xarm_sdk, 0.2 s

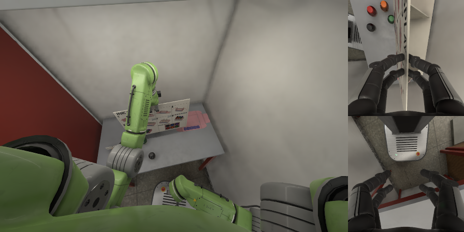R 132 -13 76, 0 0 -100, 1 100 0, 60, tips 18 -38 147, 18 37 147, -18 37 147, -18 -38 147. L 489 176 378, 19 7 -98, 92 33 20, 0, tips 18 4 146, 18 -9 146, -18 -9 146, -18 5 145. Base. Camera 103 9 882, 56 7 -82, 13 -99 0
right.set_servo_cartesian([131.9, -12.7, 76.1, 179.9, 0.0, 179.5])
right.set_gripper_position(403)
right.move_thumb(18.4, -38.3, 146.6)
right.move_index(18.4, 37.4, 146.8)
right.move_middle(-18.4, 37.4, 146.8)
right.move_ring(-18.4, -38.0, 146.6)
left.set_servo_cartesian([489.1, 175.6, 378.0, 168.4, 0.1, 109.8])
left.set_gripper_position(0)
left.move_thumb(18.4, 4.2, 145.6)
left.move_index(18.4, -9.2, 146.0)
left.move_middle(-18.4, -8.7, 146.0)
left.move_ring(-18.4, 4.9, 144.9)
base.move(0.0, 0.0, 0.0)

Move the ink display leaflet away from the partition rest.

right.set_servo_cartesian([132.0, -13.0, 76.0, 179.8, 0.0, 179.5])
right.set_gripper_position(405)
right.move_thumb(18.4, -38.2, 146.7)
right.move_index(18.4, 37.7, 146.8)
right.move_middle(-18.4, 37.7, 146.8)
right.move_ring(-18.4, -38.4, 146.8)
left.set_servo_cartesian([496.7, 223.0, 385.3, 168.0, -0.2, 109.9])
left.move_thumb(18.4, -13.0, 136.2)
left.move_index(18.4, 19.5, 129.4)
left.move_middle(-18.4, 18.6, 130.4)
left.move_ring(-18.4, -19.3, 130.6)
base.move(-0.1, -0.1, 0.0)
